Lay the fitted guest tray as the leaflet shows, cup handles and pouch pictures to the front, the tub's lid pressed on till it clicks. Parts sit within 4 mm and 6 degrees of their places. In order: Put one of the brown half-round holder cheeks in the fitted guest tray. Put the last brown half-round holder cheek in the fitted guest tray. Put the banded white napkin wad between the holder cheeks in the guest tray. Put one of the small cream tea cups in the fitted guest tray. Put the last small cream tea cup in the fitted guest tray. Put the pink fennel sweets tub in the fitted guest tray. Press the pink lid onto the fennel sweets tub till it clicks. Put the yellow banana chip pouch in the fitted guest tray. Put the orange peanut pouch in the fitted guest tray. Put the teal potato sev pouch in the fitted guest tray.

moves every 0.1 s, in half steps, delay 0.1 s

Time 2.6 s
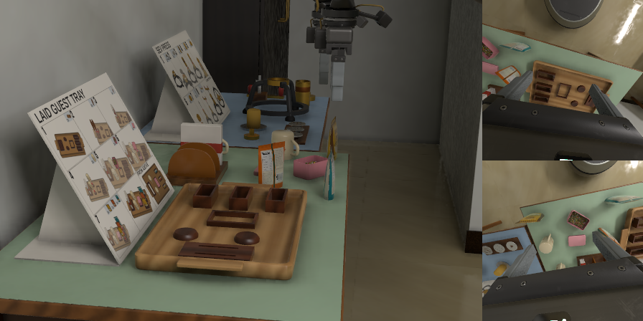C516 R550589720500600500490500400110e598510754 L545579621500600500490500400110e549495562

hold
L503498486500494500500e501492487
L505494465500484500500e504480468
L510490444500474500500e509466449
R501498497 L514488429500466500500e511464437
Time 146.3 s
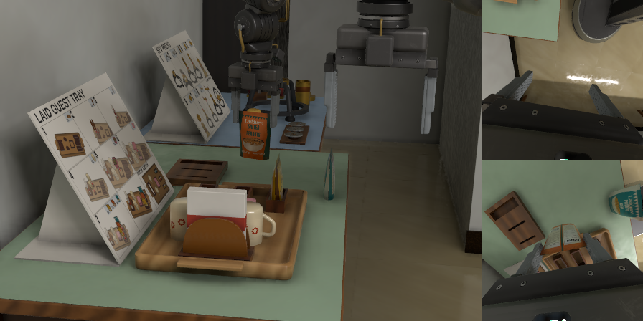C516 R508607676500600505593502464077e560515696 L544567498500600500597500475110e567483443

R498500475503462501500
R496500476503462501500e491484484
R496500474502462499500e491486484
R498500473502460499500e489492483
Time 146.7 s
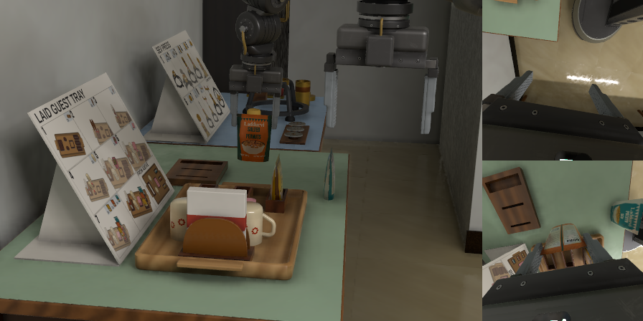C516 R507608671498600507600503491077e558514693 L544567498500600500597500475110e567483443

R498500473503460501500
R496500476503462501500
R496502476503462501500
R496502474501462502500
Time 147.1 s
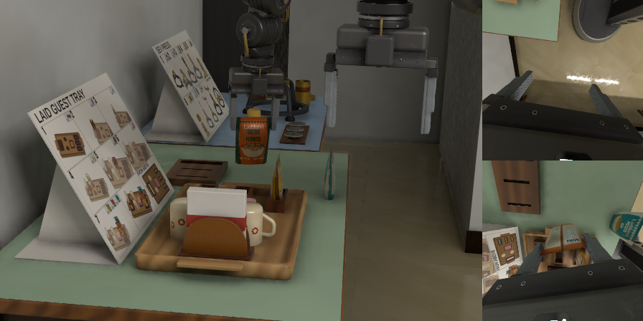C516 R507608666496600507598503520077e556512690 L544567498500600500597500475110e567483443

R498500473501462502500
R498500473501462502500
R496500474502460504500
R496502474502460504500
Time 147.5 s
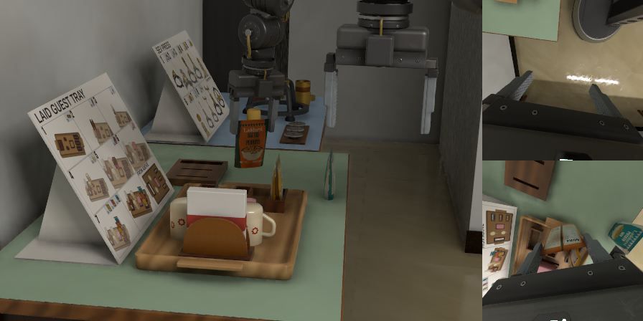C516 R506608660493599507589503546077e555511688 L544567498500600500597500475110e567483443

R498500473501462502500e495488487
R498500473501462502500
R498500473501462502500
R496502474501462502500
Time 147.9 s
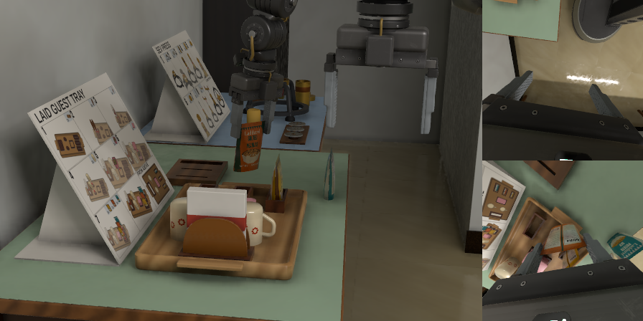C516 R505608655489599505572504569077e554510686 L544567498500600500597500475110e567483443

R496500474502462504500
R498500473502460504500
R498500473501462502500
R498500473499462503500
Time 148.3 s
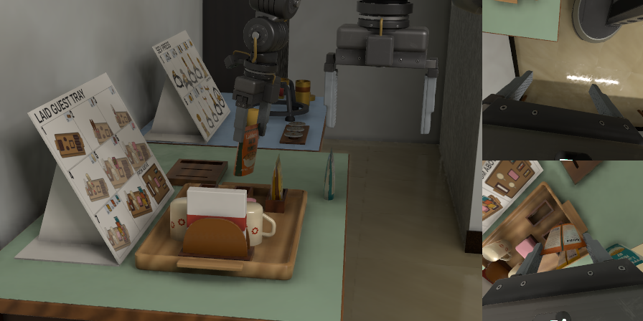C516 R505609649486599503550505587077e553509684 L544567498500600500597500475110e567483443

R497502471499462503500e498508501
R498504473499462503500e496516502
R498514479501470502500
R498522486501480502500
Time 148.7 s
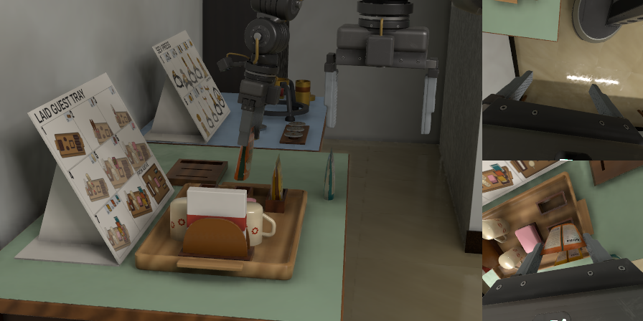C516 R504609643484599498524506597077e552511683 L544567498500600500597500475110e567483443

R499520492500490500500
R499510498498496501500
hold
hold
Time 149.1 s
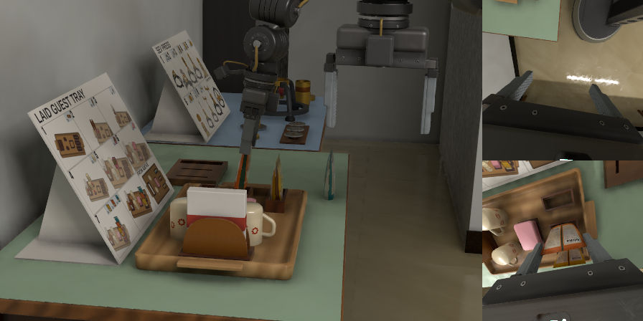C516 R503613641484599497515506599077e551513683 L544567498500600500597500475110e567483443

hold
hold
R500504500
R501508502
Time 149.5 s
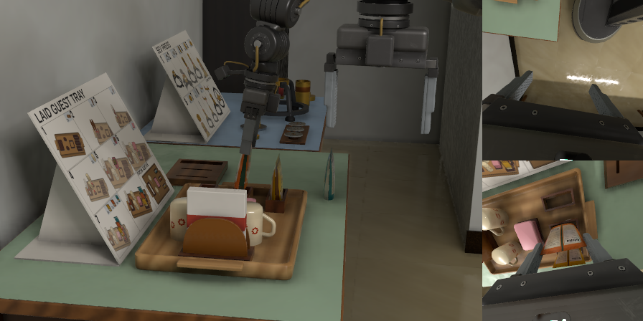C516 R504613641484599496515506599077e551513683 L544567498500600500597500475110e567483443

R501512502
R501512502
R500512500
R500510500
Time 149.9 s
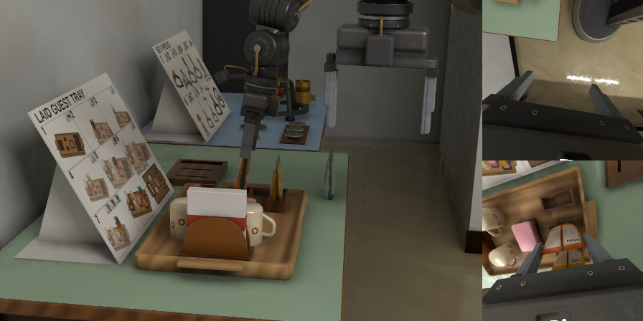C516 R504615642484599496515506599077e551515683 L544567498500600500597500475110e567483443

R503506501
R505502502
R505500502501500497500
R501500502501500493500
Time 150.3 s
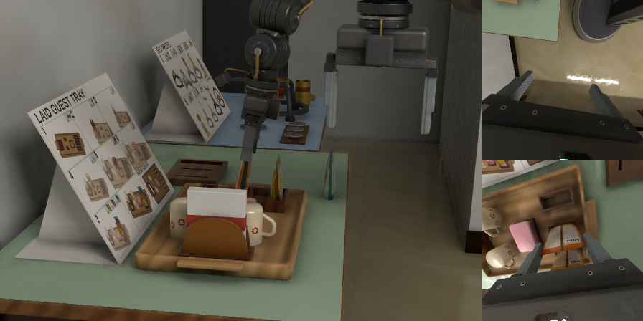C516 R504616642484599496515506599077e551516683 L544567498500600500597500475110e567483443

R494502500503500486500
R488506498503500481500
R488510496504500483500
R488512496505500485500
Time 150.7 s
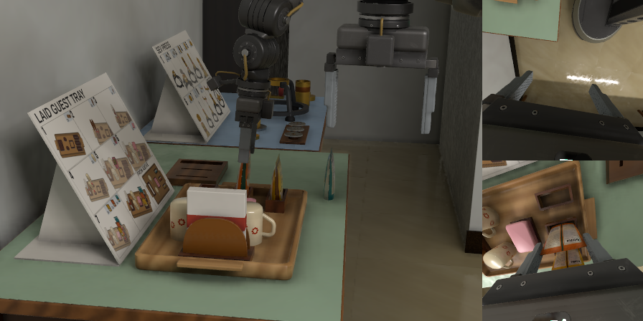C516 R503617642494600498515503599077e548516679 L544567498500600500597500475110e567483443

R492514497503500490500
R495518498
R497520499
R498516501500500500500
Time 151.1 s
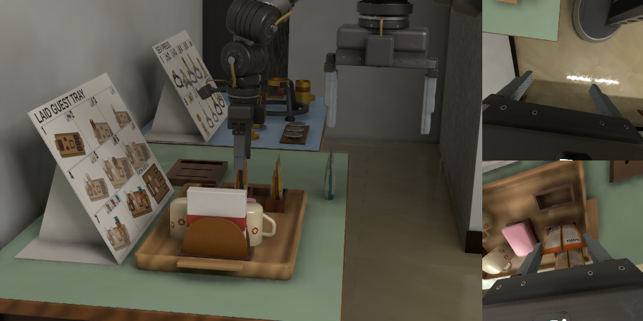C516 R501621641500600500515500599077e545519673 L544567498500600500597500475110e567483443

R500512500e498518501
R500508500e500518504
Re500512506
hold
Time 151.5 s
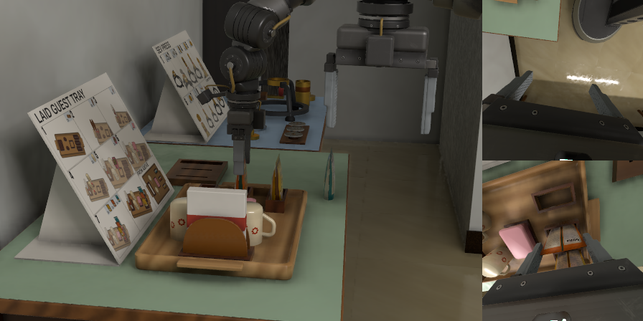C516 R501623641500600500515500599077e544522673 L544567498500600500597500475110e567483443

hold
hold
R500502500502500499514
hold
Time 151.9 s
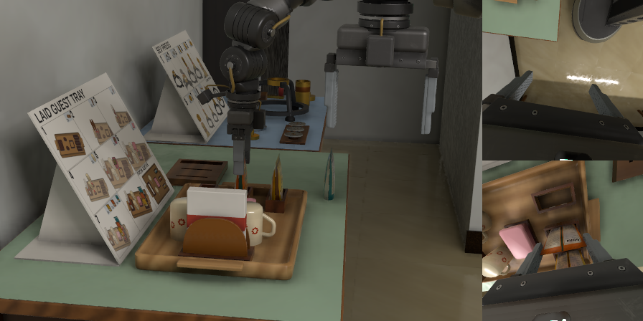C516 R501623641500600500515500599077e544523673 L544567498500600500597500475110e566482443

hold
hold
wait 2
R500474500
R503450501500500500509
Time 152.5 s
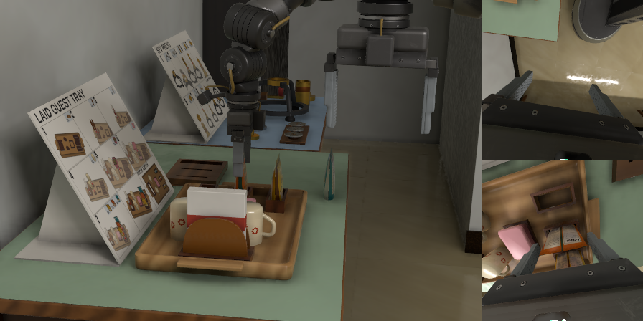C516 R501623641500600500515500599091e544523673 L544567498500600500597500475110e567482443

R522438511
R546446522
R569464537
R586484547499502498500
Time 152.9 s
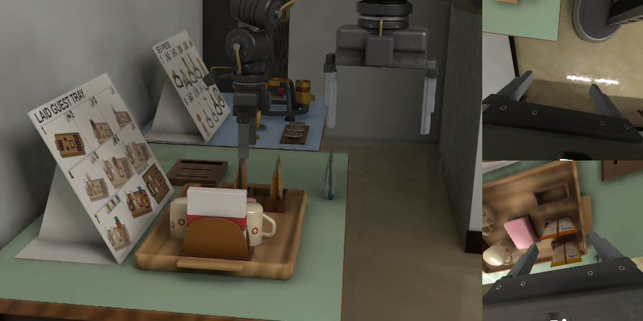C516 R505612643500600501515499599100e548515678 L544567498500600500597500475110e566482443

R595496552
R597496553499502498500e566490581
R598494550500502500500e566492572
R598494550500504500500e569496569
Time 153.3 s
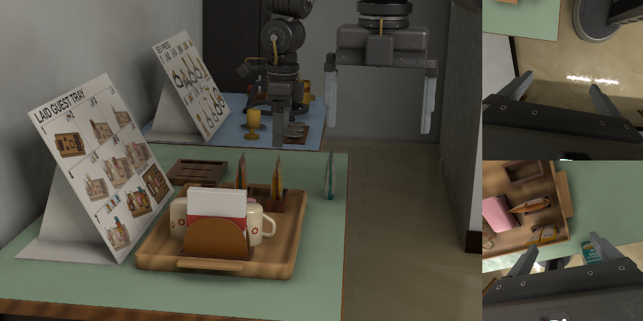C516 R523610654500600500516500599100e559513694 L544567498500600500597500475110e567483443

R597494551e573498567
R594498550e576502564
R571512536499502498500
R546522522
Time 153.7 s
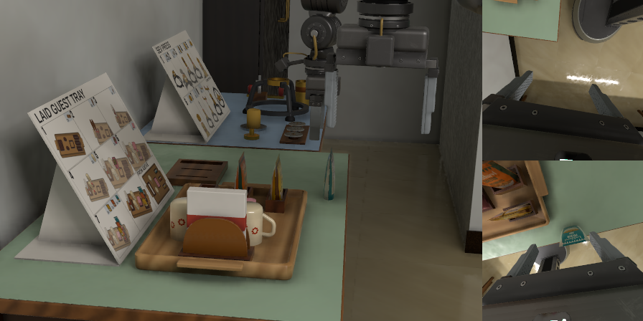C516 R543609664499600500518500598100e575512709 L544567498500600500597500475110e567483443

R522520511
R509510505
hold
hold
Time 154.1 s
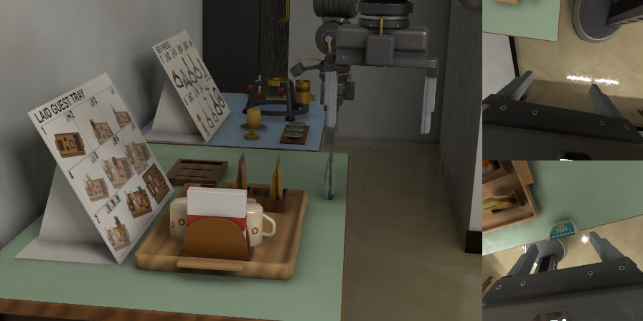C516 R550612667500600500519500598100e579515713 L544567498500600500597500475110e567483443

hold
R502518499500498500500
R501536497500494500500
R501548497
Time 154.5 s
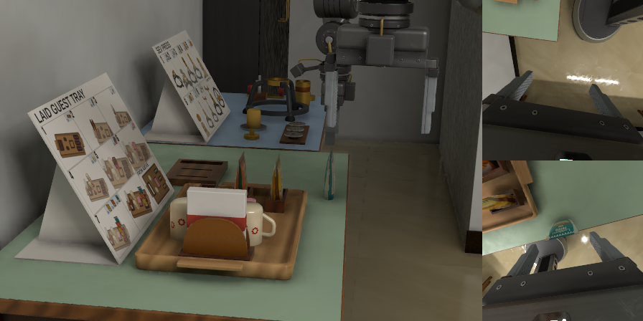C516 R550613667500600500518500598100e579516713 L544567498500600500597500475110e567483443

R499548498e493542503
R502542499e494542500
R503534501500500500473e496532500
R500520500
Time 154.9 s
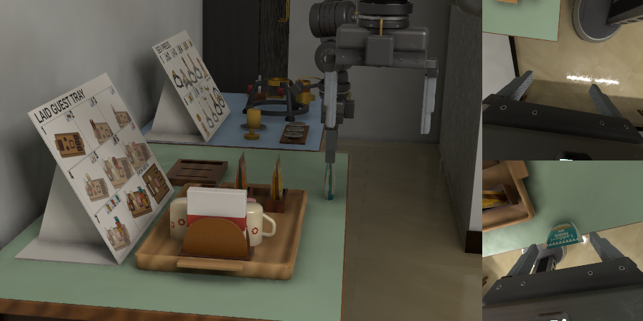C516 R550623667500600500516500599100e577524713 L544567498500600500597500475110e567483443

R500510500
R499502498501500502500
R500502500
hold
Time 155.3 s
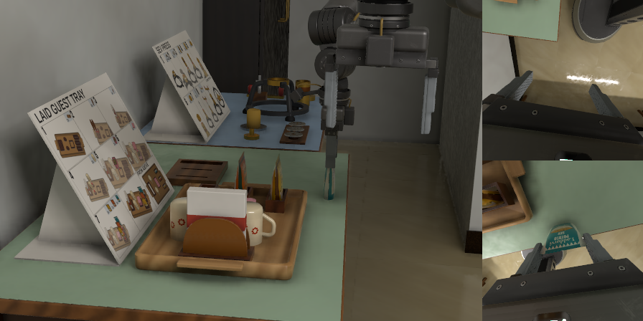C516 R550626667500600500516500599077e576526712 L544567498500600500597500475110e567483443

R500502500500500500494
hold
hold
R496480502500504500500
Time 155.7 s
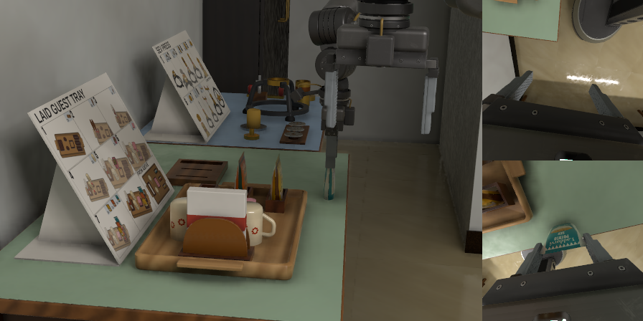C516 R550626667500600501516499599077e576526712 L544567498500600500597500475110e567483443

R493460505499508498500
R480462510499520498500
R470480512499532498500
R463492515499540498500
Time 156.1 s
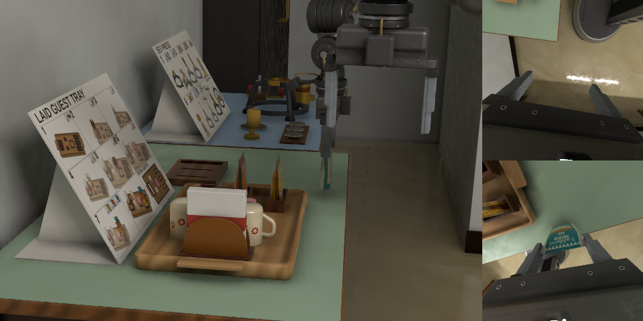C516 R548620668501600500526500597077e577523713 L544567498500600500597500475110e567483443

R462496518501540497500
R462496518501540497500
R463494515500540500500
R463494515500540500500
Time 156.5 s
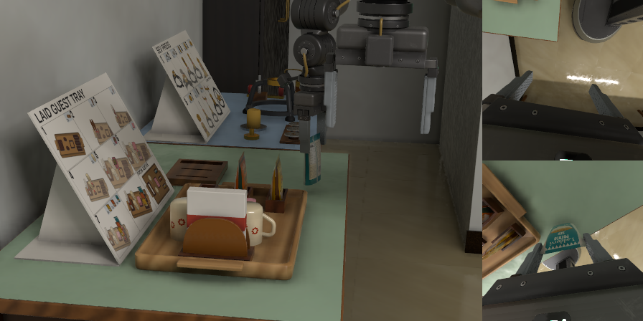C516 R540619672503600500553499585077e575522711 L544567498500600500597500475110e567483443

R464494517499540498500e487492488
R464494517499540498500e487494488
R461494516500540500500
R463496515500538500500
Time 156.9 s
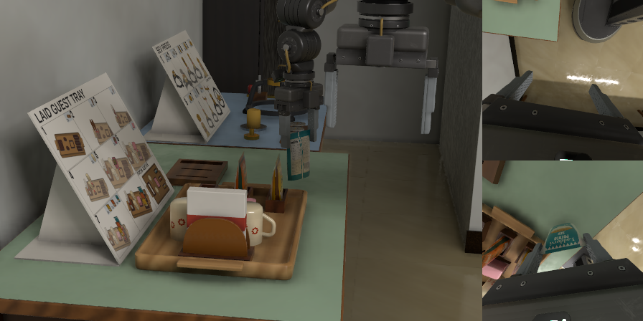C516 R532618675503600498575499566077e573522710 L544567498500600500597500475110e567483443

R463494515499538498500
R463494515499540498500
R461494516499540498500
R462494518498540501500
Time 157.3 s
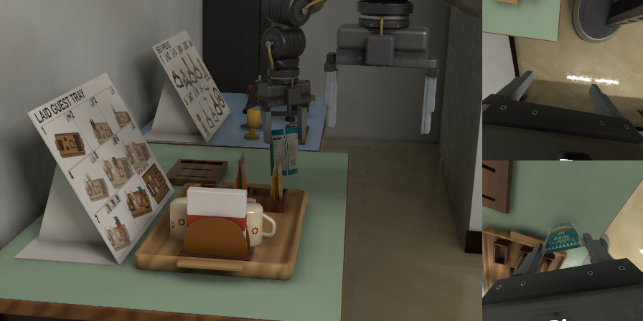C516 R524617678504600497590498543077e570523708 L544567498500600500597500475110e567483443

R462494518498540501500
R463494515498540501500
R463494515499540498500
R463494515499538498500
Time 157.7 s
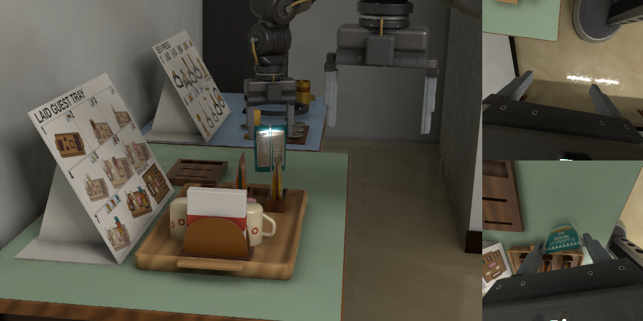C516 R516616681503600494599498515077e568524705 L544567498500600500597500475110e567483443

R461494516497538499500
R461496516498540501500
R464496517498540501500e482502482
R463494515498540501500e482502482
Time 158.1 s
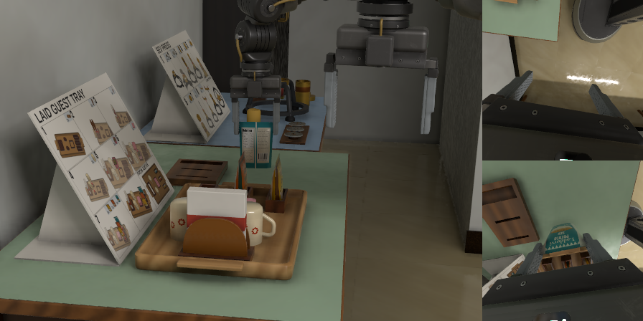C516 R508615685502600492599497486077e564525702 L544567498500600500597500475110e567483443

R461492516498540501500e481502480
R461494516498540501500
R461494516498540501500
R463496515498540501500
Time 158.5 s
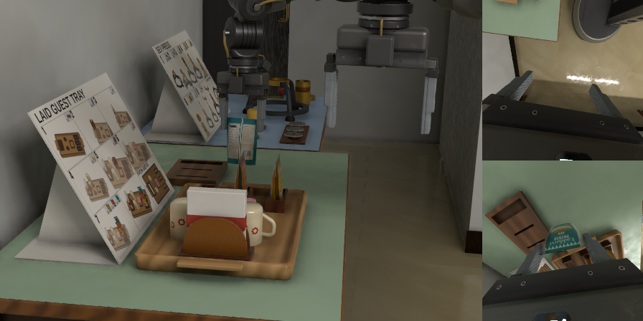C516 R500613688499600490591497458077e560526698 L544567498500600500597500475110e567483443

R463496511498538501500
R463494504498538501500
R466494497501540502500
R472494485501540502500
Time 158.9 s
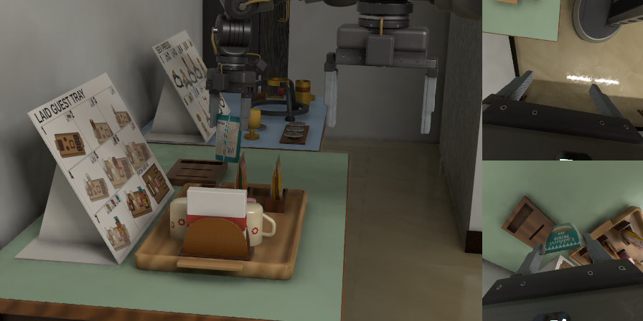C516 R492613690496599489576496435077e555528692 L544567498500600500597500475110e567483443

R476494478498540501500
R478494468496540502500
R481494458498540501500e493492492
R484494446499540503500e499492498
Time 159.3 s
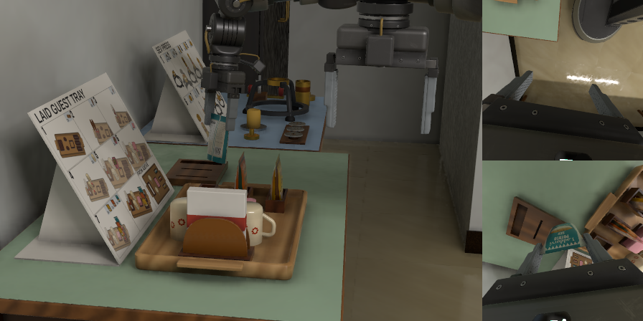C516 R487612684492599490554496416077e552530688 L544567498500600500597500475110e567483443

R489494437499538503500e500494500
R492494428497540503500e496500495
R495492420496540502500e493494488 Le500500500
R496494415498540501500e488492481
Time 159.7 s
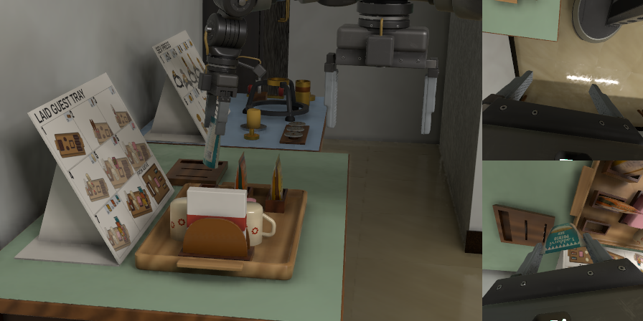C516 R485610671488599492527495404077e552528688 L544567498500600500597500475110e567482443

R499498412498538501500e486494476
R496490411499540503500e481490469
R499496414499538503500e479500465
R501510433498530501500e483506470
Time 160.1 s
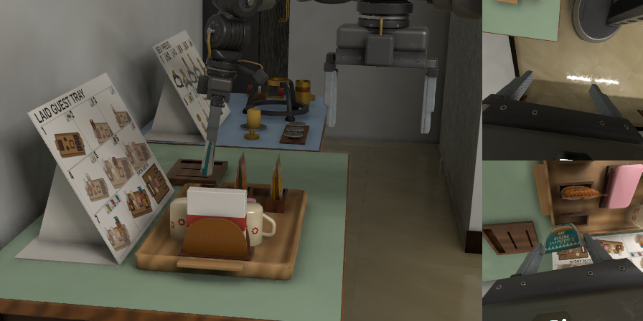C516 R485609653485599495499495400077e549527682 L544567498500600500597500475110e567483443

R502522456498520501500e486516476
R499516477500512500500 Le502500499
R499508492
R502508499
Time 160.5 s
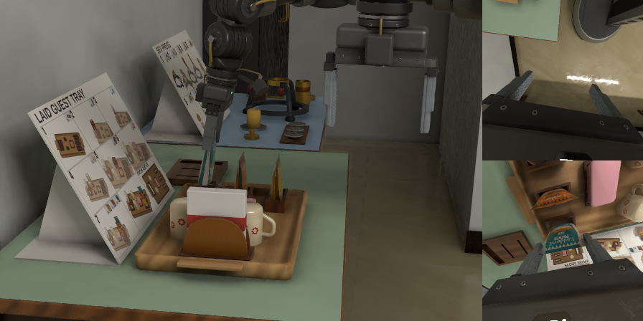C516 R485612644484599497486495401077e546529677 L544567498500600500597500475110e566482443

hold
hold
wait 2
R500504500500502500500
R502508499
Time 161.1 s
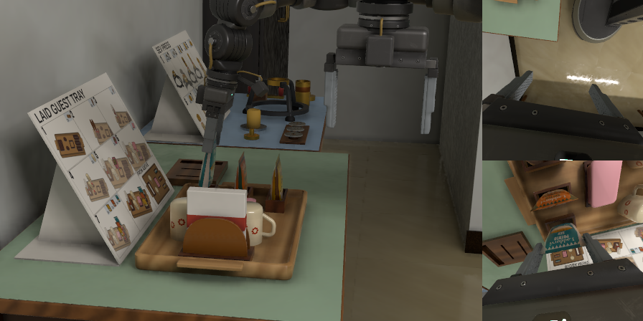C516 R485613644484599497486495401077e546530677 L544567498500600500597500475110e567483443

R502512499
R500512500
R500512500
R500510500
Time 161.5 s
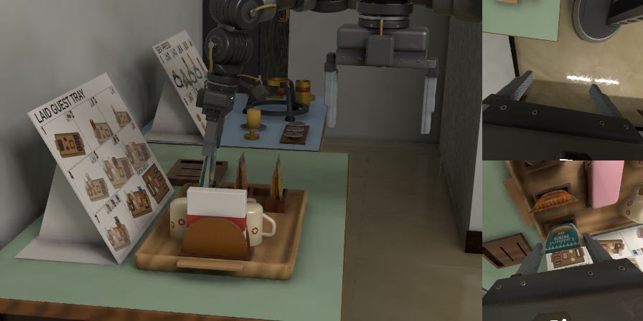C516 R485615644484599497485495401077e545532677 L544567498500600500597500475110e567483443

R503506501
R505502502
R504500505
R502500504500500496500
